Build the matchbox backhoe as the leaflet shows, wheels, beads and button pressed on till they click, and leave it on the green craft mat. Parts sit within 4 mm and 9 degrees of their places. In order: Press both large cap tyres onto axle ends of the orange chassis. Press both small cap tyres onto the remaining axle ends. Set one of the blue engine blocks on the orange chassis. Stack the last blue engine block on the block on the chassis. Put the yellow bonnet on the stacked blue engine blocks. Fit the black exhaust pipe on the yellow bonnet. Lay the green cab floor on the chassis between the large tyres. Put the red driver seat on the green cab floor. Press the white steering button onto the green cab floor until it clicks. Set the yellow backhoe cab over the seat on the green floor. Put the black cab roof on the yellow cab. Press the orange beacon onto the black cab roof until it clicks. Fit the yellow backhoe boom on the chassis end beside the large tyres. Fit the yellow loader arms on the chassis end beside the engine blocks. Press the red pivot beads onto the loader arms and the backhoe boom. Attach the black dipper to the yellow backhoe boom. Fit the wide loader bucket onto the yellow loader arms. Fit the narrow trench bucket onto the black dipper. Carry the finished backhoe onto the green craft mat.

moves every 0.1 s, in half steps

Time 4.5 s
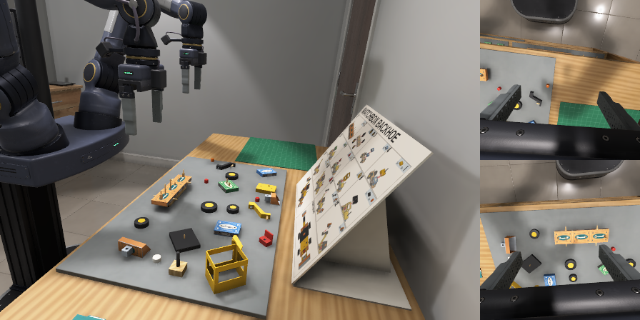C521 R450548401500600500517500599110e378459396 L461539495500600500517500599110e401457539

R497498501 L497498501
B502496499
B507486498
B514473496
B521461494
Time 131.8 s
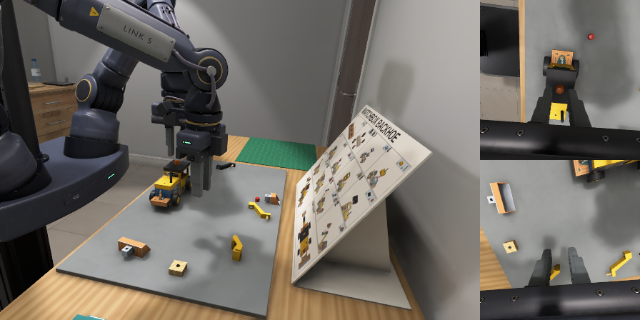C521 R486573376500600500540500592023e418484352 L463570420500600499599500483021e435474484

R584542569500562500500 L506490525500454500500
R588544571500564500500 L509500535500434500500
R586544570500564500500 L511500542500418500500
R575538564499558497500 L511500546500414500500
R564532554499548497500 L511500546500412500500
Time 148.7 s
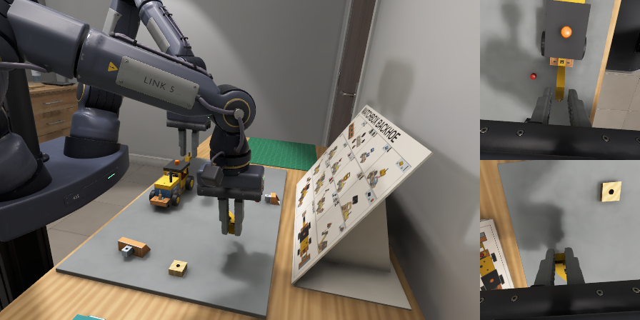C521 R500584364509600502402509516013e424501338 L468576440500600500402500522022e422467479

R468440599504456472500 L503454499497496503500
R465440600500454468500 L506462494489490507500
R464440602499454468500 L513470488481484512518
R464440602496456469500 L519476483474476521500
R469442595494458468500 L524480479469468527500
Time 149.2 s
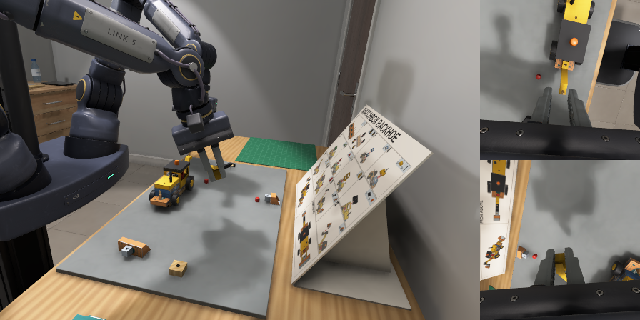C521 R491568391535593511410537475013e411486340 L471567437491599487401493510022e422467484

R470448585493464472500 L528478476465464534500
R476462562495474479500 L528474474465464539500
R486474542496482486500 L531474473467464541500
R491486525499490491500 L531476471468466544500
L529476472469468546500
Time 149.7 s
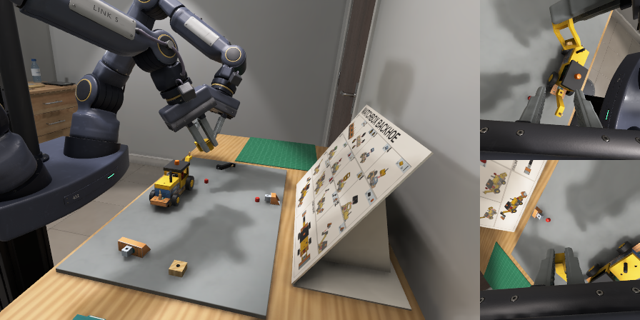C521 R486559406548586516427550454013e406480345 L479561430468581451411456485040e435474486

L529474472472470550500
R498498499 L528474474474474550500
L524478474477478547500
L519484477482484540500
R498498499498500499500 L507492475486490529500
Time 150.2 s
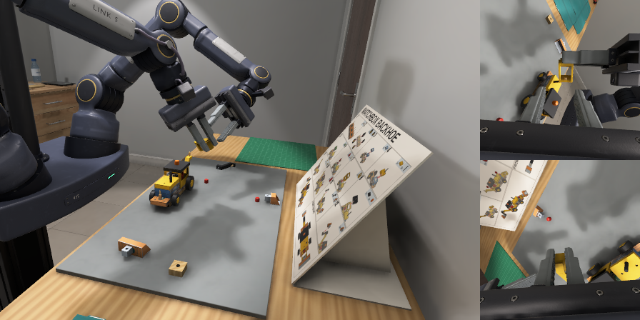C521 R486559406548586517427550454013e406480345 L486555424453552428441422482040e450486486

L493504470492494516500
L485508469497496508500
L483508475
L488506485
hold
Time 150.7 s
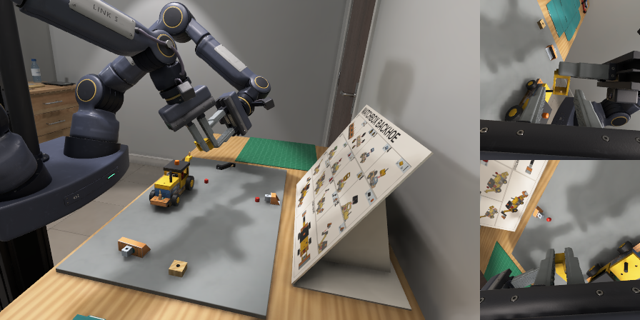C521 R486559406549586516427550454013e406480345 L484556417451542424451414484040e452488484

L497500501
L497500501
hold
L496500499
L495500496
L493502491498500499500
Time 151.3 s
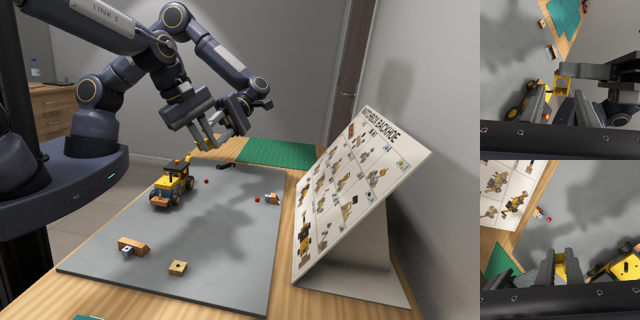C521 R486559406549586516427550454013e406480345 L484557416451542424451414484040e452488484

L488506485497500501500
L485508482
L483508481
L484508484
L489504490
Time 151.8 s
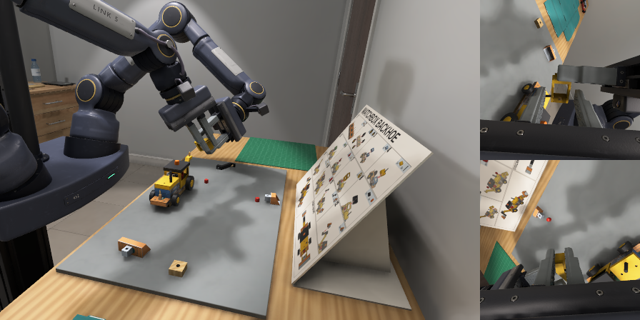C521 R486559406549586516427550454013e406480345 L480559411451541423452414485040e452488482

L496502494
hold
hold
L497498501500500500482
hold
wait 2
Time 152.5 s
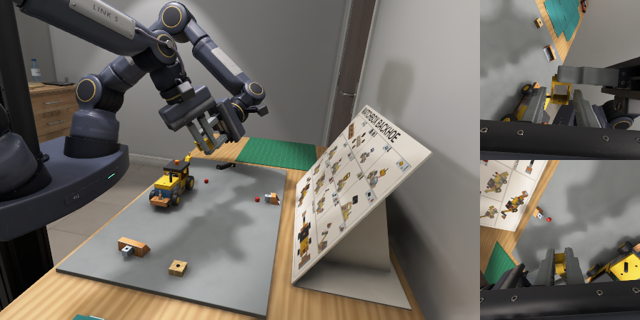C521 R486559406549586516427550454013e406480345 L480560411451541423452414484030e452488482

hold
L498498499500500500495
hold
hold
hold
R497500501500500500511
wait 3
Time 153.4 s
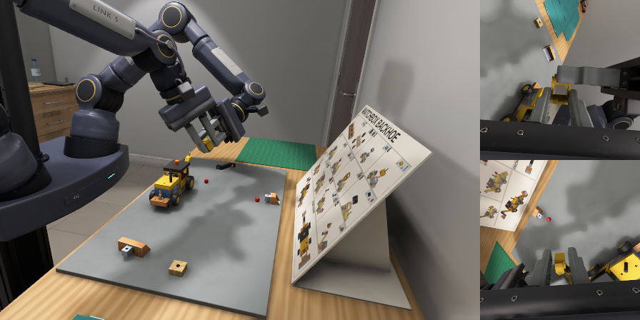C521 R486559406548586516427550454024e406480345 L480559411451541423452414485025e452488482

R498496499
R494490498
R489482496
R481470493
R476464490 L497500501499500497500
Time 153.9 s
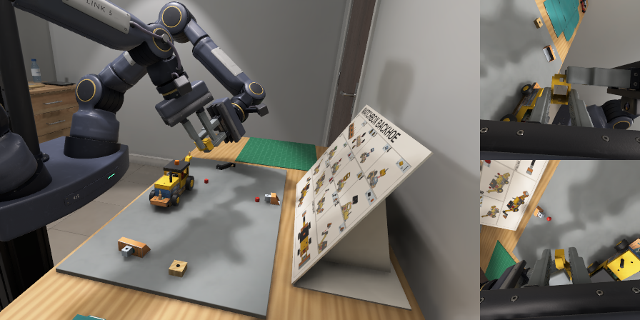C521 R484555405548586516427550454024e402478344 L480559411451541423452414485025e452488482

R476472477501504504500e469494485 L498500499498504493500
R481486457503508510500 L496498499497508484500
R484504431505514515500 L491498495495516471500
R483516409504520518500 L488498492492522455500
R483524392503526522500 L485498488490532444500
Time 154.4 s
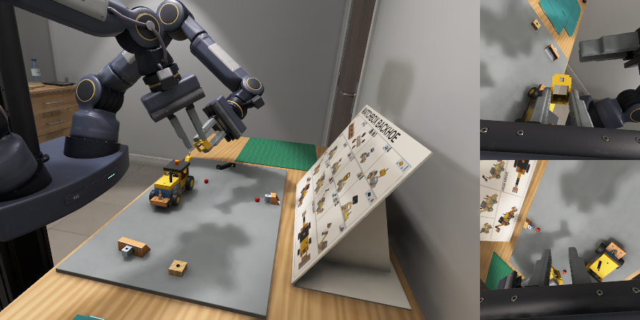C521 R479553391541590514418543463024e393477339 L479559410452549427433426494025e449486482

R479526383503528527500 L482498490492540438500
R478528380503528527500 L484500490492544438500
R479528383500528523500 L485498488491546440500
R480528381498530523500 L484498490491552440500
R480526381498530525500e503522473 L484498490494554443500
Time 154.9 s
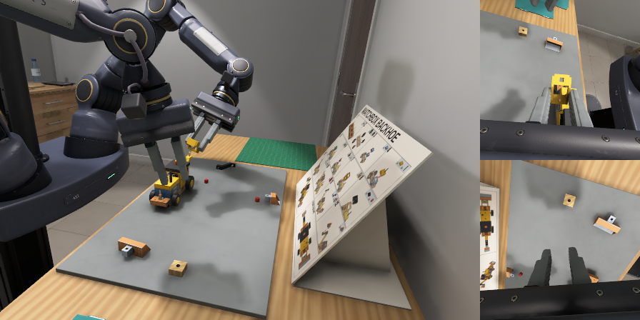C521 R474561358522597507403523488024e389480334 L475559407459569441409475534025e443480480

R479526378498530525500 L484500490496556446500
R480526381496530524500 L484500490497560448500
R483522397495526520500 L482498490497562453500
R484520412494522517500 L484498490499564453500
R487512440496516511500 L484498490502564458500
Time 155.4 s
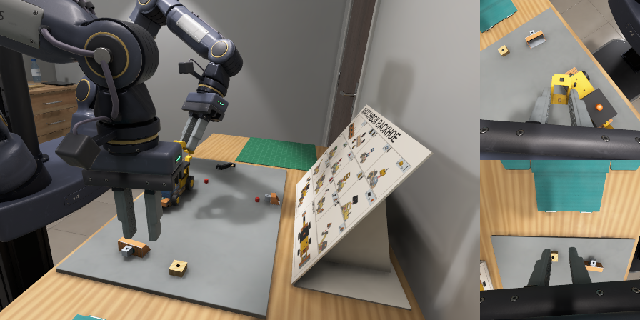C521 R469568328503600502401502513024e392486328 L471560403468586460441515580025e438476477

R493506466496510505500 L484498490502566463500
R496502486497504503500 L484498490504568465500
L484498490505568468500
R499498502 L484500490508570471500
L484500492509572475500
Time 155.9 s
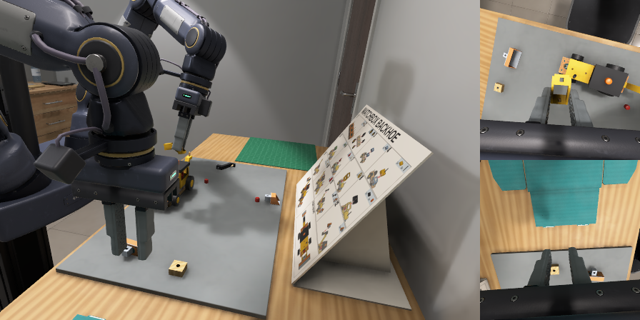C521 R468569323500600500402500518024e393487327 L467559400479596482509520598025e436476470

L484500490510572478500
L484498490513574481500
L484498492516574484500
L484498490517576487500
L484500490518576491500
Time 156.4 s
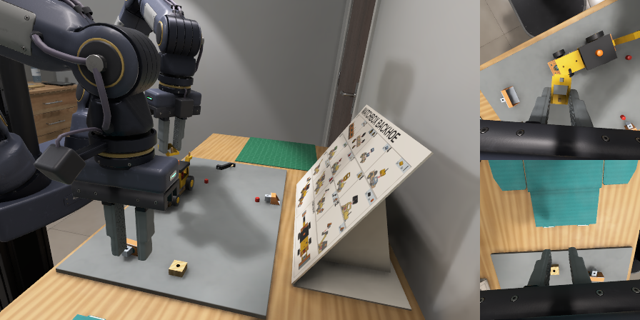C521 R468569323500600500402500518024e393487327 L463559397491599506572502569025e435477461

L484500490518574496500
L486502493520568498500
L486512493519560500500
L484536490520560503500
L482558490523562506500
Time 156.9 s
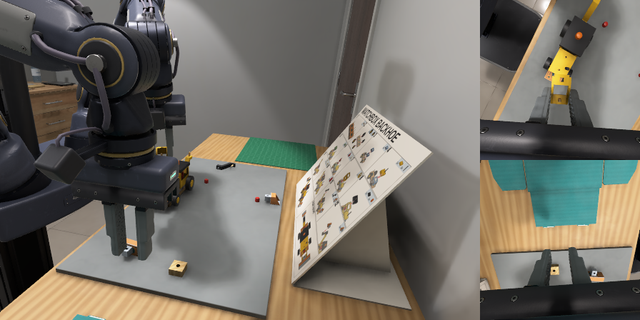C521 R468569323500600500402500518024e393487327 L460563394502596526599494512025e436482450

L484572490521556507500
L486572493516544508500
L491558497509524505500
L496542499504508501500
L499528502500502500500
